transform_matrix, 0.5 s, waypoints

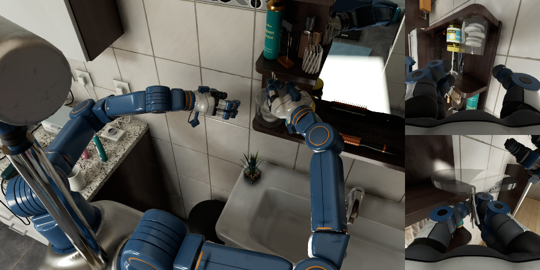R 516 -285 1373, 67 74 0, -74 67 0, 0, tips 0 -12 116, 15 11 121, -15 10 121. L 514 -139 1281, 64 -69 -34, 67 72 -18, 62, tips 0 43 116, 15 -41 118, -15 -42 117. Camera -213 -455 1967, 60 34 -72, 43 -90 -7
right matrix: -0.003 -0.738 0.674 0.516 -0.001 0.674 0.738 -0.285 -1.000 0.001 -0.002 1.373; gripper: 0.000; thumb: 0.000 -0.012 0.116; index: 0.015 0.011 0.121; middle: -0.015 0.010 0.121
left matrix: -0.371 0.669 0.644 0.514 0.109 0.720 -0.686 -0.139 -0.922 -0.184 -0.340 1.281; gripper: 0.062; thumb: 0.000 0.043 0.116; index: 0.015 -0.041 0.118; middle: -0.015 -0.042 0.117

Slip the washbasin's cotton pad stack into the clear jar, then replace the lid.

right matrix: -0.003 -0.738 0.675 0.551 -0.001 0.675 0.738 -0.278 -1.000 0.002 -0.003 1.316; thumb: 0.000 -0.001 0.108; index: 0.015 -0.001 0.114; middle: -0.015 -0.001 0.115
left matrix: -0.374 0.670 0.641 0.486 0.111 0.719 -0.686 -0.111 -0.921 -0.185 -0.343 1.280; gripper: 0.063; middle: -0.015 -0.041 0.118
